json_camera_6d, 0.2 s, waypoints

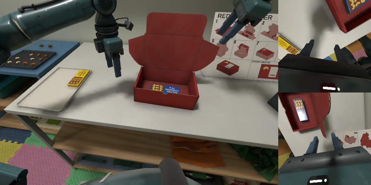R 284 -194 428, -20 47 86, 20 -84 50, 44. L -95 -90 474, 1 74 68, 51 58 -64, 68. Base. Head 12 43. Camera 393, 0 -73 -68
{"right": {"position": [0.284, -0.194, 0.428], "rotation": [-0.960, -0.273, -0.070, 0.202, -0.841, 0.502], "gripper": 0.044}, "left": {"position": [-0.095, -0.090, 0.474], "rotation": [0.861, -0.348, 0.371, 0.508, 0.579, -0.638], "gripper": 0.068}, "base": [0.000, 0.000, 0.000], "head": [0.212, 0.750]}

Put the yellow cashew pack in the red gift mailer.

{"right": {"position": [0.284, -0.194, 0.428], "rotation": [-0.959, -0.277, -0.065, 0.208, -0.839, 0.504], "gripper": 0.044}, "left": {"position": [-0.135, -0.096, 0.485], "rotation": [0.766, -0.435, 0.474, 0.643, 0.517, -0.564], "gripper": 0.068}, "base": [0.000, 0.000, 0.000], "head": [0.207, 0.750]}
